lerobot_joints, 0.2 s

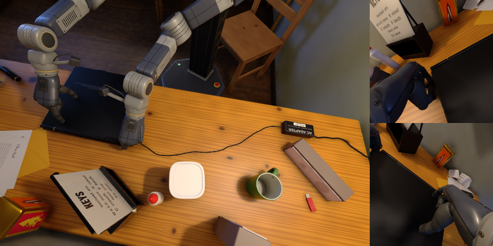R joints 11 74 -54 34 56 -58 -7, 742 -129 56, 1 0 -100, 93 37 1, 61, tips 16 -5 124, 15 98 125, 6 44 74, -10 41 66, -21 39 60. L joints -34 63 60 53 -52 -56 17, 704 117 4, 6 -14 -99, -92 -40 0, 0, tips 15 -35 106, 19 -55 108, 6 -46 62, -11 -43 55, -22 -42 50. Torso joints 445. Base. Camera 766 380 631, -34 -19 -92, -55 84 3
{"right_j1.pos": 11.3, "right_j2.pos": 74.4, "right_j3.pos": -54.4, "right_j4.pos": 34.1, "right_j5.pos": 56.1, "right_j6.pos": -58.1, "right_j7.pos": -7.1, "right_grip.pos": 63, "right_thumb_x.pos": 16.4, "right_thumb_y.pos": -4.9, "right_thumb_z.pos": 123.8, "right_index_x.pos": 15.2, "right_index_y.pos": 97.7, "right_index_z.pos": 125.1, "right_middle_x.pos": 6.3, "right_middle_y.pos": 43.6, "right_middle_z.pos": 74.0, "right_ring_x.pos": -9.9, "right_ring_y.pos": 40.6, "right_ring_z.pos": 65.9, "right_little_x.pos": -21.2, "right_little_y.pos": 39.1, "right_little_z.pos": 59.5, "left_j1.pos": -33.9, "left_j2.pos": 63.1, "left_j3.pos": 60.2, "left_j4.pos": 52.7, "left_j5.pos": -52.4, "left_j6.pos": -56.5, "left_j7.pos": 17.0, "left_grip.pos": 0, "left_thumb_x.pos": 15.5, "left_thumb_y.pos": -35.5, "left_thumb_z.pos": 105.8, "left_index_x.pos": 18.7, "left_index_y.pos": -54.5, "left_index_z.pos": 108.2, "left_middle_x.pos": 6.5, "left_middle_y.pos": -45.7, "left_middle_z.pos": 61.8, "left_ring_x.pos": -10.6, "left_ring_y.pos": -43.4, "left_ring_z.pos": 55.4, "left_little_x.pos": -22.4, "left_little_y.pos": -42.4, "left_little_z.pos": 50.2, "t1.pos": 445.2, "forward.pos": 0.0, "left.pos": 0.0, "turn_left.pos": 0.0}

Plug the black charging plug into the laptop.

{"right_j1.pos": 11.3, "right_j2.pos": 73.8, "right_j3.pos": -54.5, "right_j4.pos": 33.7, "right_j5.pos": 55.9, "right_j6.pos": -57.5, "right_j7.pos": -7.4, "right_grip.pos": 47, "right_thumb_x.pos": 13.4, "right_thumb_y.pos": 0.1, "right_thumb_z.pos": 124.8, "right_index_x.pos": 14.5, "right_index_y.pos": 95.7, "right_index_z.pos": 125.2, "right_middle_x.pos": 6.3, "right_middle_y.pos": 43.6, "right_middle_z.pos": 74.1, "right_ring_x.pos": -10.0, "right_ring_y.pos": 40.6, "right_ring_z.pos": 65.2, "right_little_x.pos": -20.9, "right_little_y.pos": 39.0, "right_little_z.pos": 59.5, "left_j1.pos": -33.8, "left_j2.pos": 63.2, "left_j3.pos": 60.2, "left_j4.pos": 52.5, "left_j5.pos": -52.5, "left_j6.pos": -56.4, "left_j7.pos": 17.1, "left_grip.pos": 0, "left_thumb_x.pos": 18.0, "left_thumb_y.pos": -44.7, "left_thumb_z.pos": 100.7, "left_index_x.pos": 20.3, "left_index_y.pos": -45.2, "left_index_z.pos": 102.0, "left_middle_x.pos": 6.4, "left_middle_y.pos": -45.7, "left_middle_z.pos": 61.5, "left_ring_x.pos": -10.2, "left_ring_y.pos": -43.1, "left_ring_z.pos": 55.7, "left_little_x.pos": -22.2, "left_little_y.pos": -42.5, "left_little_z.pos": 50.1, "t1.pos": 444.8, "forward.pos": -0.1, "left.pos": 0.0, "turn_left.pos": 0.0}
